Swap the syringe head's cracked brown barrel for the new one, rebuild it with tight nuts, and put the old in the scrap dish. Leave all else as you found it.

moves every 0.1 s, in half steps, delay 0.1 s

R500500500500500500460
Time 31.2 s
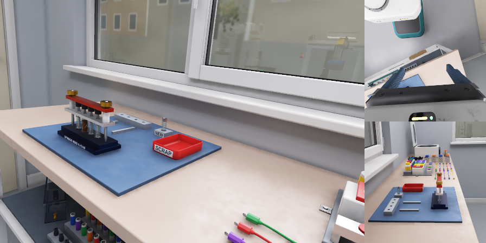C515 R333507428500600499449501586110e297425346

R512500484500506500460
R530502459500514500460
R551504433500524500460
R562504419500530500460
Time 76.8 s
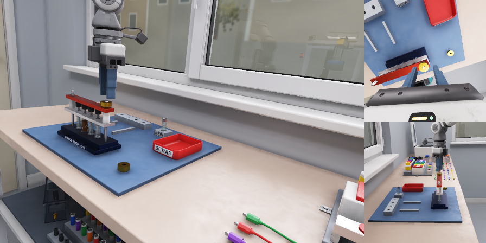C515 R454529406500600500555500416042e371433386

R500500500
hold
hold
R501520498
R501536498
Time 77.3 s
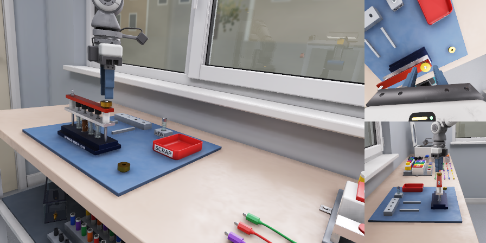C515 R454529406500600500548500412042e371433386

R501536498
R500518500
hold
hold
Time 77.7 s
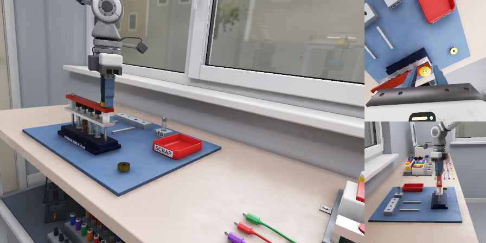C515 R454535406500600500548500412042e373434387

R500500500500500500460
R500500500500500500460
R500500500500500500460
R500500500500500500466
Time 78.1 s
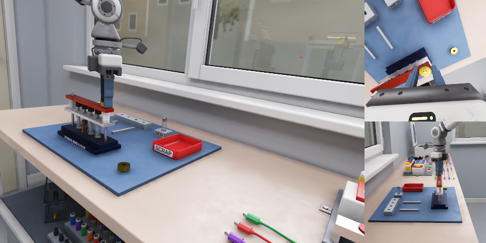C515 R454535406500600500548500412030e373434387

hold
hold
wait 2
R500500500500454500500
R500500500500410500500
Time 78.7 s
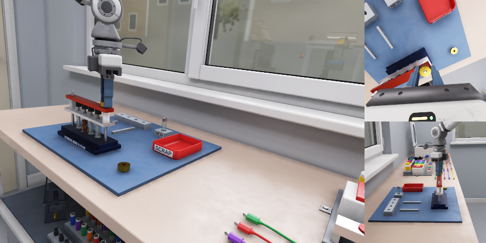C515 R454535406500600500550500413029e373434387

R500500500498384499500
R501500498499382497500
R501500498499380497500
R501500498499380497500
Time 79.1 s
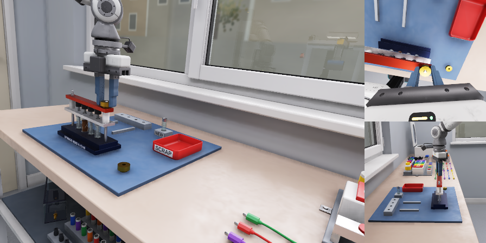C515 R454535406500600500596500473029e373434387

R501500498498380499500
R503500499498380499500
R503500499499380497500
R503500499499380497500
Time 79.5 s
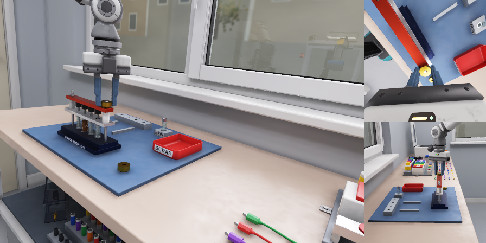C515 R453535406499600500585500553029e373434387

R503500499499382497500
R503500499499382497500
R503500499499380497500
R504500500499380497500
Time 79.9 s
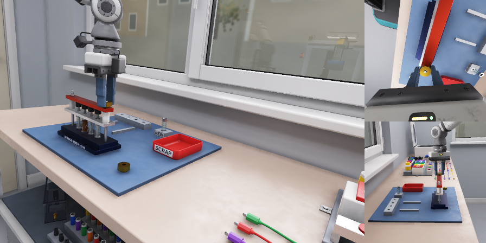C515 R453535406499600500520500598029e373434387

R504500500499380497500
R504498500499380497500
R504498502499380497500
R504498502499382497500
